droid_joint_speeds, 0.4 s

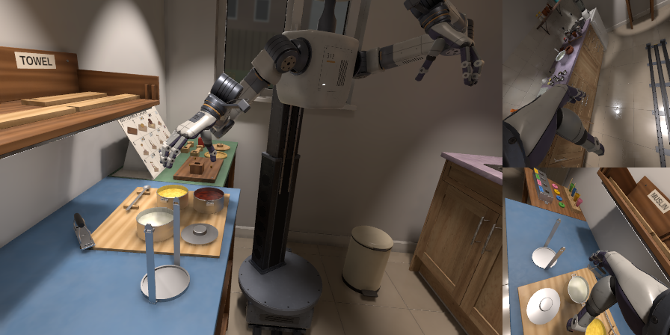R joints -33 22 57 132 12 -97 48, 196 -601 248, -2 -5 -100, 14 -99 5, 96, tips 15 -22 118, 21 116 118, 4 117 120, -13 117 116, -28 114 95. L joints 108 13 -82 100 72 -96 84, 519 -47 517, 0 0 -100, -100 0 0, 96, tips 15 12 123, 21 -106 124, 4 -106 125, -13 -107 122, -28 -104 102. Torso joints 855. Base. Camera 852 -880 495, -76 55 -34, 56 82 8

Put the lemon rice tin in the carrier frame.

[-0.04, -0.36, -0.02, -0.10, -0.43, 0.05, 0.39, 0.00, 0.000, 0.000, 0.000, 0.000, 0.000, 0.000, 0.000, 0.000, 0.000, 0.000, 0.000, 0.000, 0.000, 0.000, 0.000, 0.00, 0.00, 0.00, 0.00, 0.00, 0.00, 0.00, 0.00, 0.000, 0.000, 0.000, 0.000, 0.000, 0.000, 0.000, 0.000, 0.000, 0.000, 0.000, 0.000, 0.000, 0.000, 0.000, 0.001, 0.000, 0.000, 0.000]
